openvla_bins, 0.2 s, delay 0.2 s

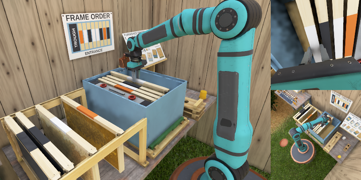R 4 -68 1098, 1 90 44, -66 34 -67, 27. Base. Camera 716, -1 -90 -44

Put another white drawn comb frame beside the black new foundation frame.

128 132 128 128 128 128 37 128 128 128
